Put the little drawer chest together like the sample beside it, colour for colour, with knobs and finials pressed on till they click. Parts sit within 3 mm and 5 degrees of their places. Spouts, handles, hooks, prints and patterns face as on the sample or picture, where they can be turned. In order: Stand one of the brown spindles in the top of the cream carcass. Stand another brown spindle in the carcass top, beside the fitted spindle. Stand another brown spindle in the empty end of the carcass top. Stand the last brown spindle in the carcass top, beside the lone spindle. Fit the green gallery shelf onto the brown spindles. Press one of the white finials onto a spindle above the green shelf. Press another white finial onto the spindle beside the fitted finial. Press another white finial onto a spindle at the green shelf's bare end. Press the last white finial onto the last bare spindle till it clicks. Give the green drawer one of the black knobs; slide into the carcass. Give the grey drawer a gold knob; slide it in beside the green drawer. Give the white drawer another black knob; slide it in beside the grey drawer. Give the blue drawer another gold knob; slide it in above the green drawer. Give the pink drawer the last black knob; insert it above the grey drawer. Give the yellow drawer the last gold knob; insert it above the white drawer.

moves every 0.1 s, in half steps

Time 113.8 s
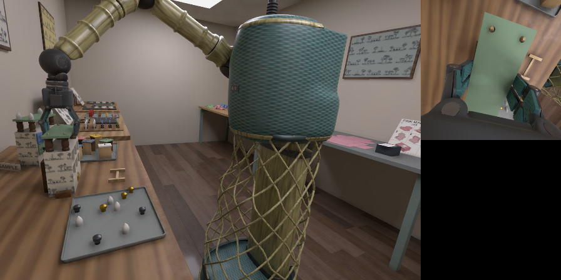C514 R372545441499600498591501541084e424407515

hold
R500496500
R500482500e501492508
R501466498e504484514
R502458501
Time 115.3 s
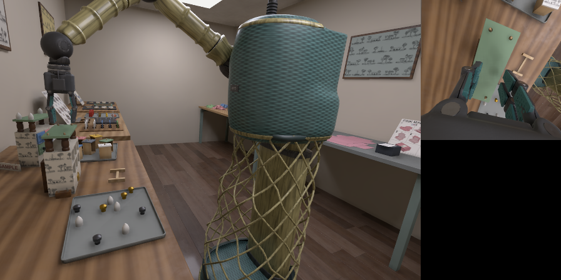C514 R377531440499600498588502547037e428398519

R560472492502472501500e516472515
R566486491503466500500e514478508
R566498488501462498500e510484503
R563512489501462498500e504494501
R557516489500464500500
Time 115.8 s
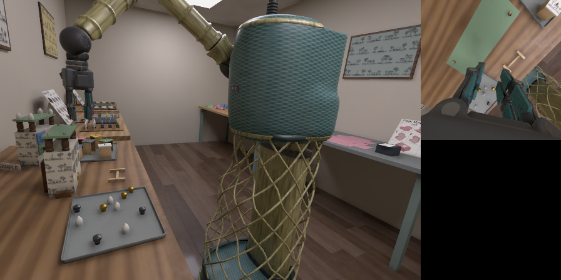C514 R394529437499600499569502573034e432392521

R552518490500464500500
R550518489501462498500
R548522488501462498500e493512497
R547524486500464500500e491514495
R547526486498464499500
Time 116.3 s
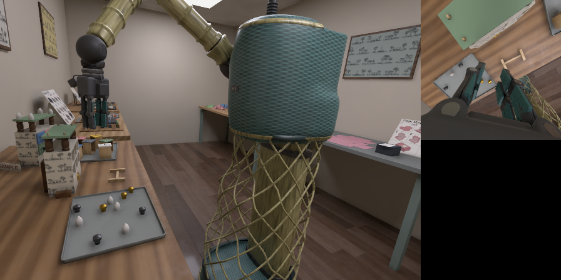C514 R406534435499600499542502591034e431394519

R544526487500462500500
R542528485501462498500
R539530480501464498500
R533532481500464500500e485528483
R529534480500462500500e484530485
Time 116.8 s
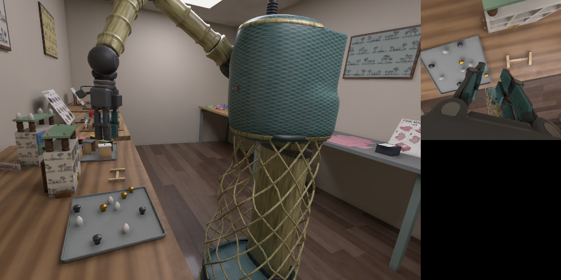C514 R418542429499600499505501600034e429399514

R526534480498462499500
R523536478498464499500
R520536475500464500500
R516534474500462500500
R511534473500462500500e483544483
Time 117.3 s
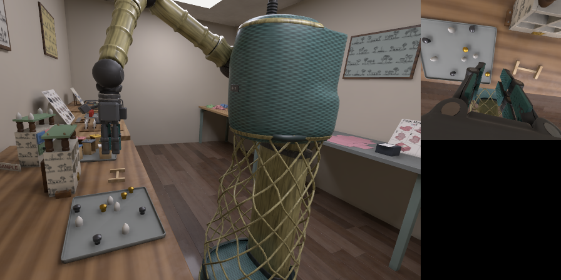C514 R424552423500600499469501595034e426409508

R510532475500464500500
R509532476500464500500
R509530476500462500500
R510530475500462500500
R509530476500462500500e490540484
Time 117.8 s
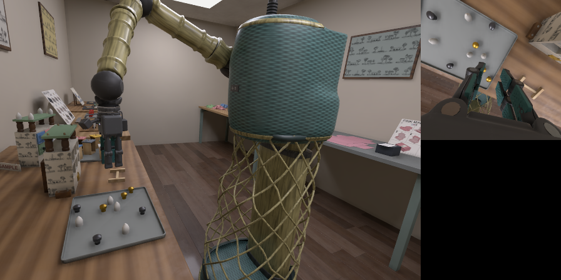C514 R426561416501600499438501579034e422420503

R506530477500464500500e490542484
R506534477500464500500e492542481
R506538477500466503500e495540478
R506546479502468501500
R502548484500474500500
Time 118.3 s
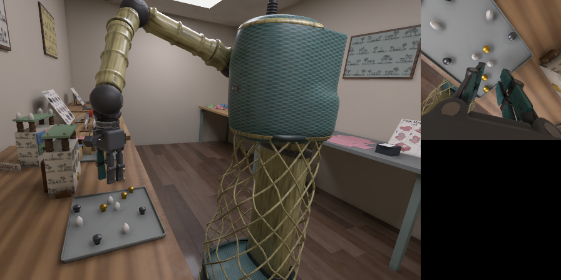C514 R427569411500600500417500556034e420432497

R499542489500482500500
R498530493499490502500
R502520497499496502500
R501508498
hold
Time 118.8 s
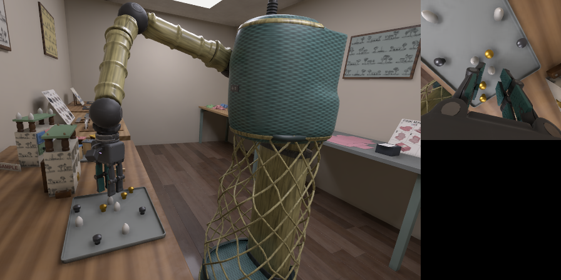C514 R427579408500600500411500546034e420438494

hold
hold
hold
R500510500
R500524500e495522496
R500536500
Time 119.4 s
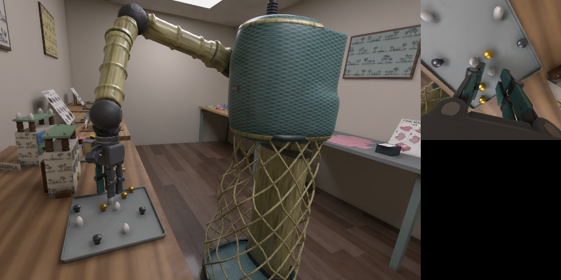C514 R427581408500600500411500546034e419439494

R498538499
R500532500500498500500
R500522500
R500512500
hold
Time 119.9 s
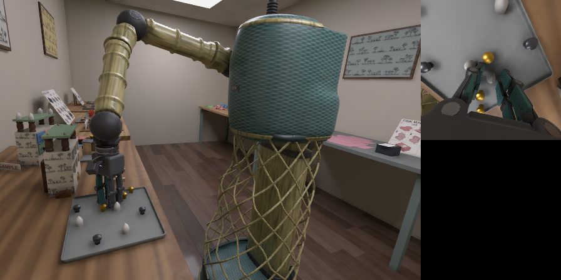C514 R427588408500600500411500545034e419445491

hold
hold
R502500501500500500466
hold
hold
R500498500
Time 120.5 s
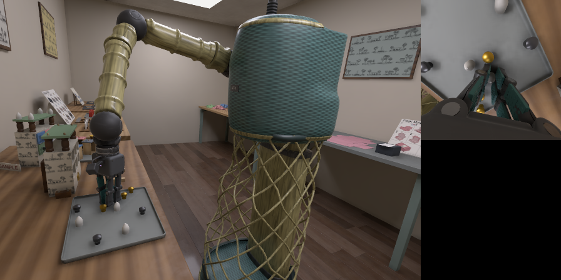C514 R427588408500600500411500545013e419445491

hold
hold
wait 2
R500492500
R500482500
R496462499500502500500e498478516
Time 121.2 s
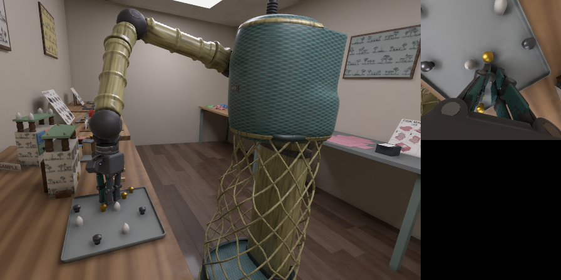C514 R427586408500600500411500545013e419443492

R490446500500504500500e496468525
R477428500500510500500e496458530
R467416499500514500500e497452533
R456408498501520498500e497452536
R448408497501526498500e499456533
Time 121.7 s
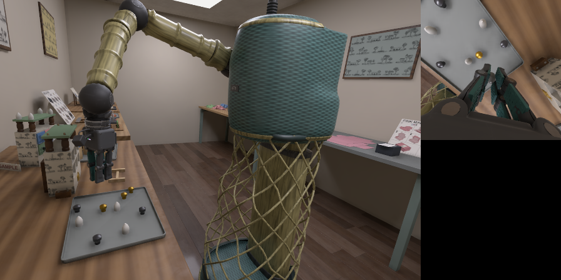C514 R419566408500600500416500555013e419432500

R447410496501528498500e501460531
R444408496504530498500e503462528
R442408499504530498500e503466525
R439410502504530498500
R436416510503530500500
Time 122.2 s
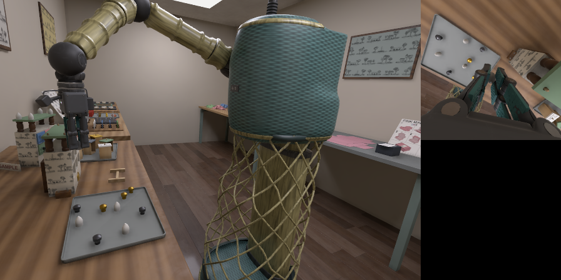C514 R404541408502600502435500576013e419421508

R432422517503530500500
R425436527500526500500e494482536
R418448532499524502500e490490541
R420470536498520503500e489498532
R428490535499514504500e490504528
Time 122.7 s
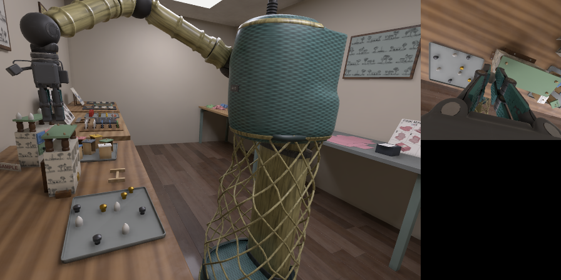C514 R383526416502600501455500589013e418416517

R446510526499508504500
R461522517498504503500
R477522510
R491516505
R499508502
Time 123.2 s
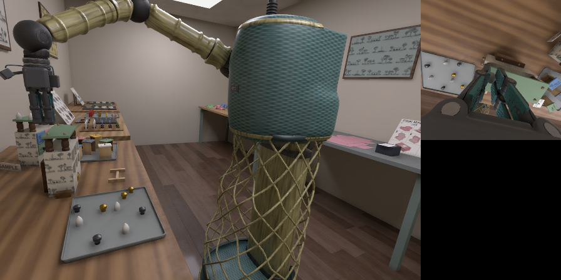C514 R373530421501600500458500591013e416420520

hold
hold
hold
hold
hold
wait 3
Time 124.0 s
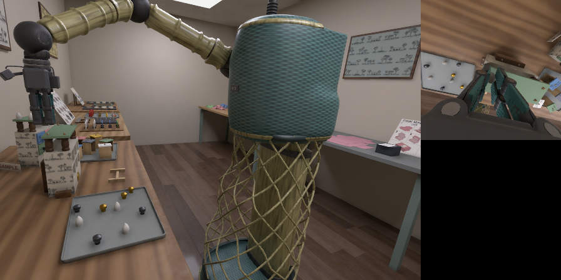C514 R373530421500600500458500591013e416420520

R504506498
R510514498
R511520496
R511522496
R507520498
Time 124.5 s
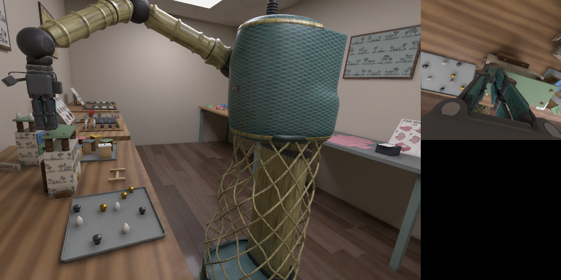C514 R375534420500600500458500591013e416421518

R503516500
R500514500
R500512500
R500508500
R500504500
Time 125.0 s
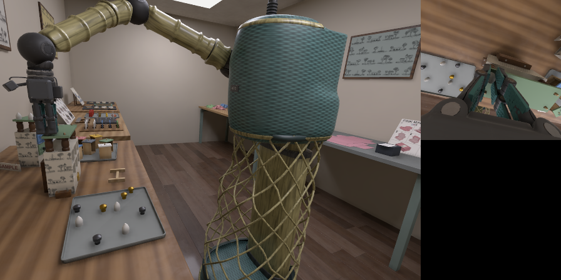C514 R375537420500600500458500591013e416422517

hold
hold
R502506501e496506502
R502510501e496508502
R502516501e497510498
R502522501e497512495
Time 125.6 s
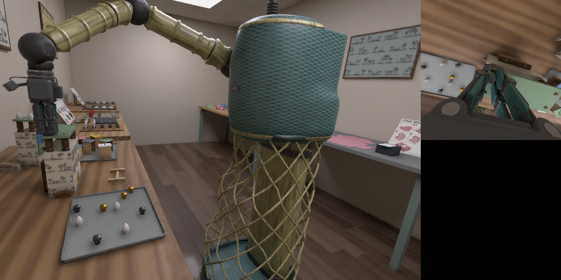C514 R375538420500600499458501591013e415423517

R502526501e495514496
R503528500e497514495
Re497514495
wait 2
R502524501
R502518501
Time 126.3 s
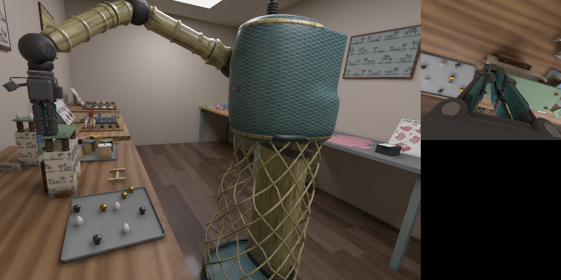C514 R375538420500600499458501591013e415423517

R502512501
R503504500
R503500500
R503496500
hold
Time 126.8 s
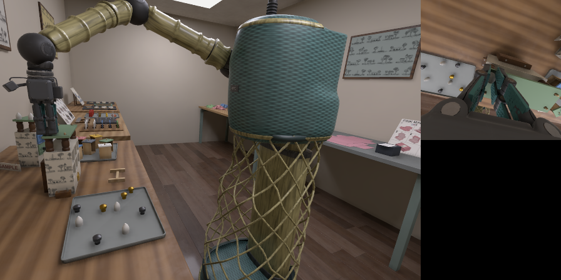C514 R376538420500600500458500591013e415423517

hold
R500496500500500500521
hold
hold
hold
R502498501
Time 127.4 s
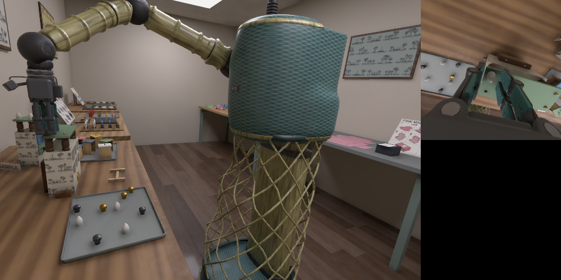C514 R376537420500600500458500591034e415423517

R501494498
R502486497
R508474493
R516468487e507486498
R527476473500498500500e509490489
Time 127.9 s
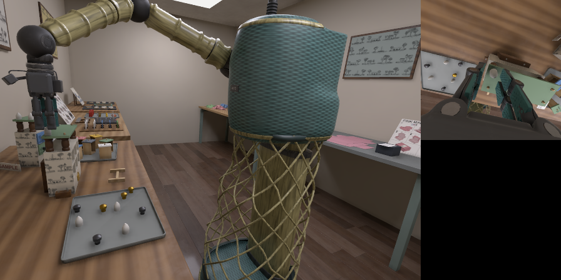C514 R377532418500600500458500591034e417420517

R538492462e511494473
R547516453500496500500e511504460
R554538448500494500500e510516452
R554556448500492500500e508528448
R554566448500492500500e508536445
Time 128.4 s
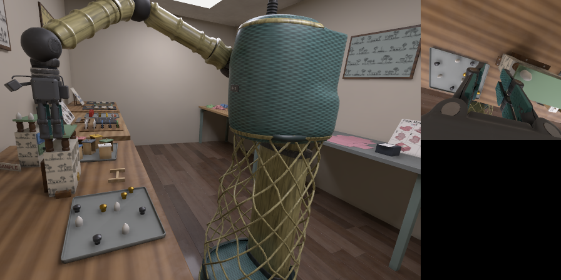C514 R390538406500600500454500589034e419422506

R553570450500492500500e508542445
R553570453500490500500e511542445
R555568454500490500500e512542446
R556568453500488500500e512548446
R557566451500484500500
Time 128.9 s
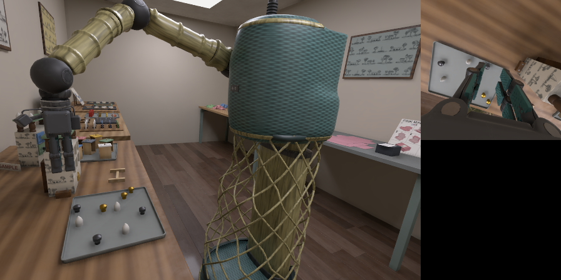C514 R403555394501600501447500585034e422435491

R559562452500482500500
R556560455500482500500
R548558462497482500500
R532552472497486500500e511540470
R520546485499492502500e506536479
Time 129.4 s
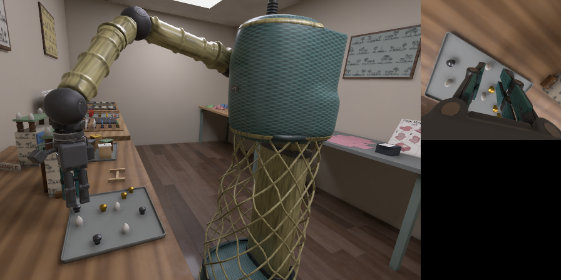C514 R417572382501600501434500575034e427446478

R511532493499496502500
R504518498
R501506498
hold
hold
hold
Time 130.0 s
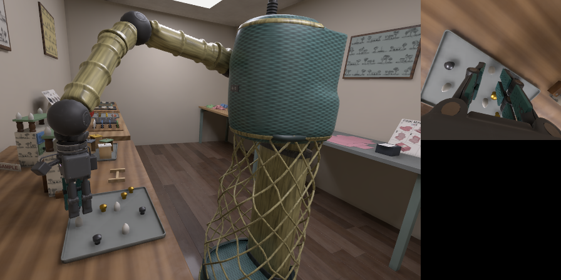C514 R419579380500600500432500573034e428450476

hold
R499510502
R497522500
R497532500
R500534500
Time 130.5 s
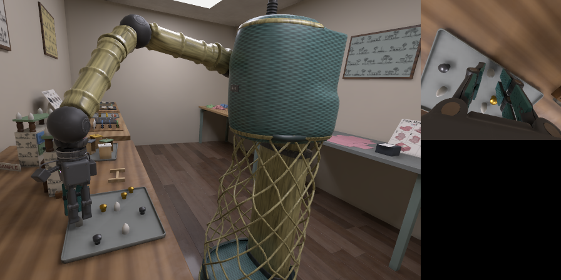C514 R418584381500600500432500573034e428453475

R500528500
R500518500
hold
R502504501
hold
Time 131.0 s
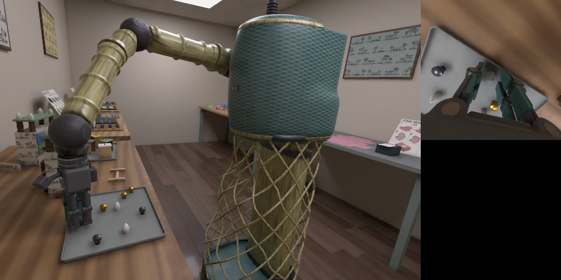C514 R418587381500600500432500573034e428456474

hold
hold
R500498500500500500466
hold
hold
hold
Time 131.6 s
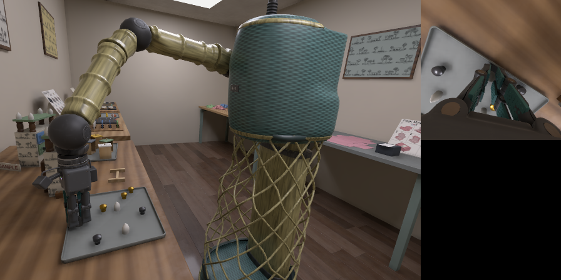C514 R418587381500600500432500573013e428456474

hold
hold
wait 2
R500492500e494502508
R500482500e494492511
R498464503
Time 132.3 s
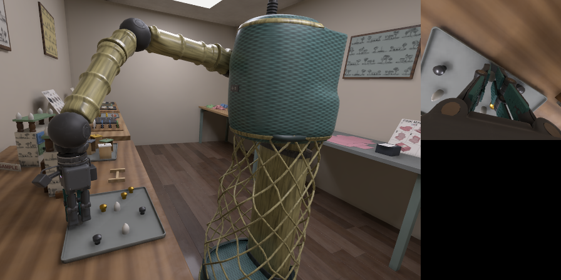C514 R418586381500600500432500573013e428455475

R495446506500502500500
R486426514498504499500
R480416525498506499500e484440539
R471408533498510499500e483436547
R466410539500514497500e483438553
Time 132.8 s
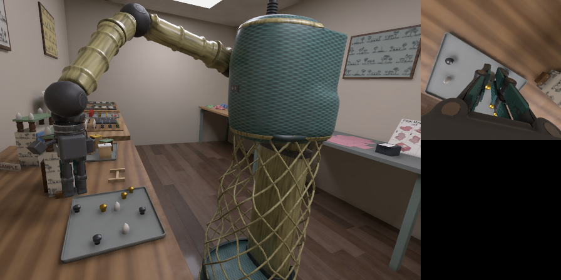C514 R415568385500600499435501576013e425440484

R463410542500516497500e485438557
R461412546500514500500e488436560
R459414552500514500500e490438561
R458418553501516498500e491444562
R457424557503516500500e493450561
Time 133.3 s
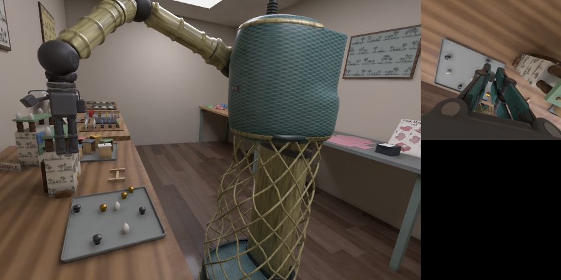C514 R403542399501600498447502585013e422423501

R453428562502514501500e494450565
R449434567502512501500e493458566
R447444570503512500500e492468565
R448462568503510500500e491478559
R451480561503506500500e491488549
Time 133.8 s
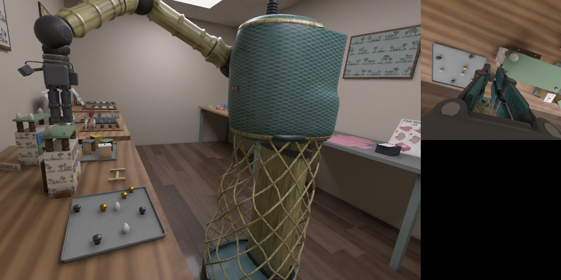C514 R391527415500600499457501590013e420412519

R463502547503504500500e490500535
R475514531
R486518517
R494514508
hold
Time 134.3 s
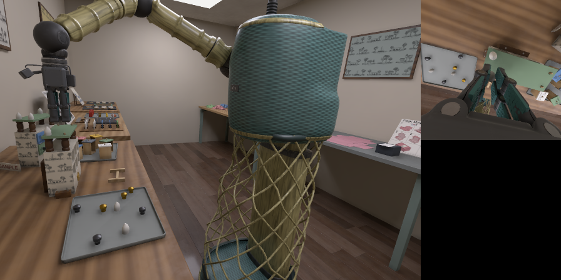C514 R383529425500600500459500591013e418413524

hold
R500500500
hold
hold
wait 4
R504508498
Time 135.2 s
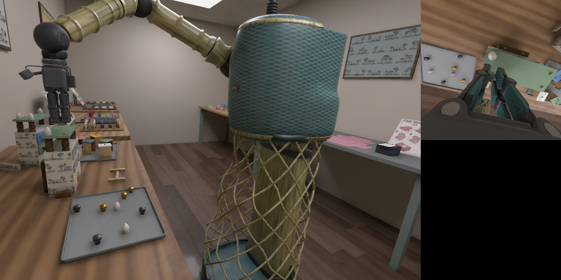C514 R383529425500600500459500591013e418413524

R508516496
R512520494500500497500
R512522494
R507520498
R501516498
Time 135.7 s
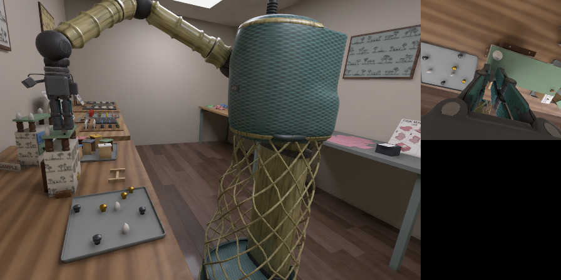C514 R385535424501600500459501591013e417416522

R501512498
R500512500e494512501
R500508500
hold
hold
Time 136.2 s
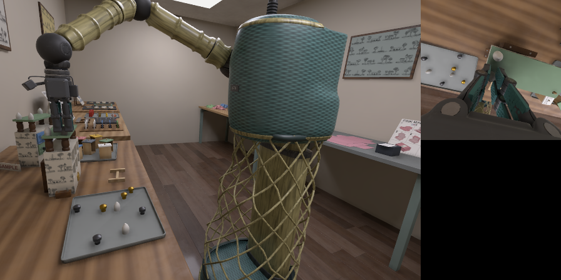C514 R385536424501600500459501591013e416417522

R500510500501500498500
R500514500
R502518501
R502524501
R501526498
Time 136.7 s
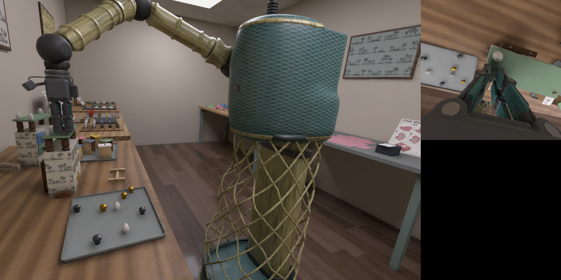C514 R385536424501600500459501591013e416417522

R501528498
hold
hold
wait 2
R500522500
R500516500
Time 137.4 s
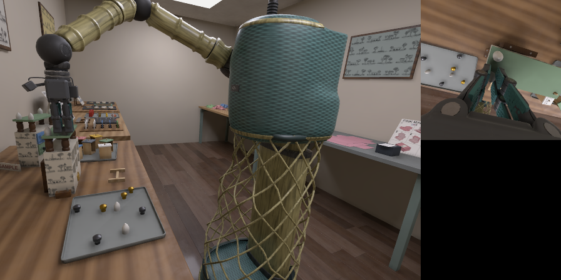C514 R385537424501600500459500591013e416418521

R501510498
R501504498
R501500498
R501496498
hold
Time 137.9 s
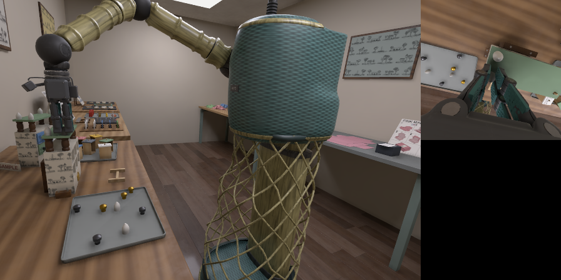C514 R385537424502600500459500591013e417417521

hold
R503496500500500500521
hold
hold
hold
R500498500
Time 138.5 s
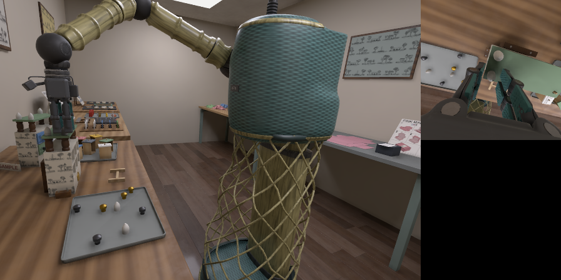C514 R386536424501600500459500591034e417417522

R500490500
R504478498
R511468493500502500500e505486507
R524466486
R539474477500502500500
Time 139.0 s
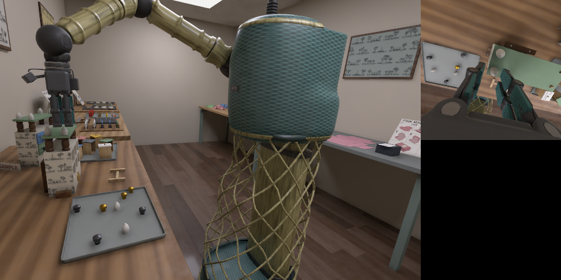C514 R387531423502600500460501592034e418413522

R555494470500502500500
R566518463500504503500e516494461
R570540461500504503500e515504453
R568556463500504500500
R566564466
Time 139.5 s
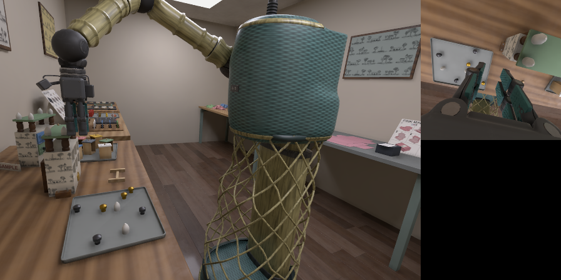C514 R405536413500600500463500593034e423412511

R567568467500504500500
R566570468e513526442
R565570470500504500500e511532445
R564572474498504499500
R563574479498504499500
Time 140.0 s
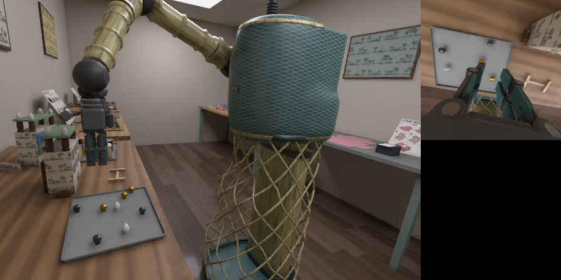C514 R422556405501600500466500594034e426419495

R559574483500504500500
R552574486499506502500e518536445
R540566486e514534457
R526558493499502502500e510532465
R514542496
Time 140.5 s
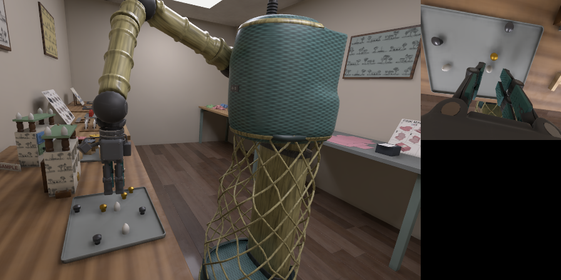C514 R435575401500600500470500595034e431428481

R508526499500502500500
R503512500
R500504500
hold
hold
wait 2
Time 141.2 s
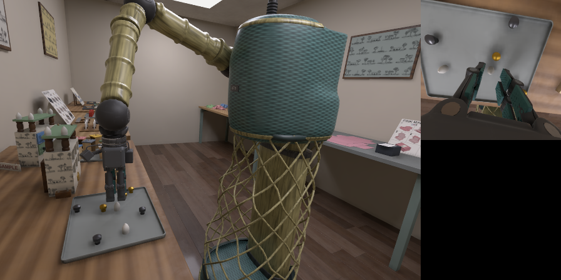C514 R436578400500600500471500596034e431431479

R500512500
R500524500
R500534500
R500538500
R501532498
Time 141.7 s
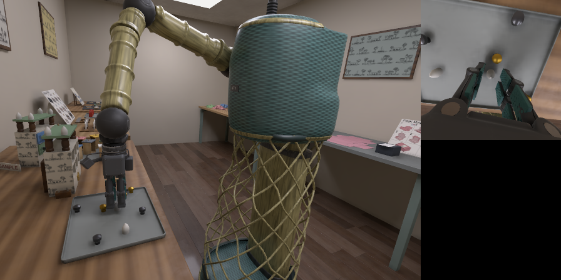C514 R436585400500600500471500596034e432435476

R500522500
Re497510500
R502504501
R500500500
hold
